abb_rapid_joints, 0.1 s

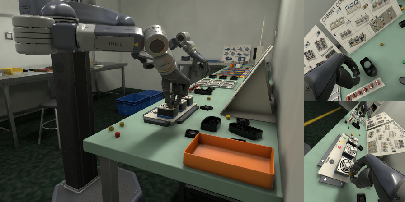R joints 48 88 -92 83 116 -63 -51, 511 -144 70, 0 -1 -100, 20 98 -1, 7, tips 13 35 123, 24 58 125, 6 57 124, -9 41 58, -21 40 53. L joints 87 65 -67 106 64 -81 7, 452 406 99, 0 0 -100, -100 0 0, 23, tips 15 -28 124, 24 -66 126, 6 -66 126, -10 -40 66, -21 -39 59. Torso joints 476. Base. Camera 775 -791 267, -45 85 -26, 88 47 0
T_ROB_R: MoveAbsJ [47.8,88.3,-91.6,83.0,115.6,-62.6,-50.8], vmax, fine, tool0;
T_ROB_R: g_MoveTo 7.2;
T_ROB_R: Set_thumb [13.4,35.5,123.3];
T_ROB_R: Set_index [23.8,57.9,124.7];
T_ROB_R: Set_middle [6.2,57.4,124.1];
T_ROB_R: Set_ring [-9.5,40.8,57.5];
T_ROB_R: Set_little [-21.1,39.9,52.6];
T_ROB_L: MoveAbsJ [86.6,64.9,-66.5,105.6,64.1,-80.5,7.5], vmax, fine, tool0;
T_ROB_L: g_MoveTo 23.2;
T_ROB_L: Set_thumb [15.4,-27.9,124.3];
T_ROB_L: Set_index [23.6,-66.1,125.8];
T_ROB_L: Set_middle [6.0,-66.1,125.7];
T_ROB_L: Set_ring [-10.1,-39.9,66.2];
T_ROB_L: Set_little [-21.1,-39.4,59.5];
Set_torso [476.4];
Set_base [0.0,0.0,0.0];

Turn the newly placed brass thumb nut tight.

T_ROB_R: MoveAbsJ [51.8,95.2,-98.7,93.2,109.7,-46.2,-25.8], vmax, fine, tool0;
T_ROB_R: g_MoveTo 0.0;
T_ROB_R: Set_thumb [16.8,47.1,119.5];
T_ROB_R: Set_index [22.5,52.3,122.8];
T_ROB_R: Set_middle [6.1,53.0,122.2];
T_ROB_R: Set_ring [-9.6,41.1,57.1];
T_ROB_R: Set_little [-20.8,40.3,51.8];
T_ROB_L: MoveAbsJ [86.6,64.9,-66.6,105.5,64.1,-80.5,7.4], vmax, fine, tool0;
T_ROB_L: g_MoveTo 22.6;
T_ROB_L: Set_thumb [16.1,-28.6,123.9];
T_ROB_L: Set_middle [5.9,-66.1,125.7];
T_ROB_L: Set_ring [-10.1,-39.8,66.2];
T_ROB_L: Set_little [-20.8,-39.4,59.5];
Set_base [-0.1,0.1,0.0];
